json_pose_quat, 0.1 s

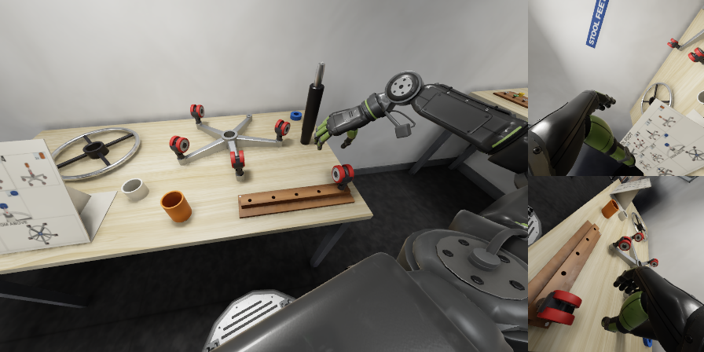R 415 -429 159, 24 -12 -96, 43 90 -1, 62, tips 15 8 125, 21 85 126, 4 86 126, -12 86 122, -27 88 109. L 476 356 444, 44 35 -82, -88 34 -33, 96, tips 15 12 123, 21 -106 124, 4 -106 125, -13 -107 122, -28 -104 102. Base. Head -25 48. Camera 92 -34 520, 61 -28 -74, -42 -91 0
{"right": {"position": [0.415, -0.429, 0.159], "rotation": [0.132, 0.216, 0.967, -0.035], "gripper": 0.062, "thumb": [0.015, 0.008, 0.125], "index": [0.021, 0.085, 0.126], "middle": [0.004, 0.086, 0.126], "ring": [-0.012, 0.086, 0.122], "little": [-0.027, 0.088, 0.109]}, "left": {"position": [0.476, 0.356, 0.444], "rotation": [0.297, -0.574, 0.763, 0.009], "gripper": 0.096, "thumb": [0.015, 0.012, 0.123], "index": [0.021, -0.106, 0.124], "middle": [0.004, -0.106, 0.125], "ring": [-0.013, -0.107, 0.122], "little": [-0.028, -0.104, 0.102]}, "base": [0.000, 0.000, 0.000], "head": [-0.436, 0.837]}

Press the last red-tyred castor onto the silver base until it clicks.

{"right": {"position": [0.367, -0.437, 0.156], "rotation": [0.122, 0.159, 0.979, -0.025], "ring": [-0.012, 0.087, 0.122], "little": [-0.028, 0.087, 0.109]}, "left": {"position": [0.475, 0.356, 0.445]}, "head": [-0.434, 0.837]}
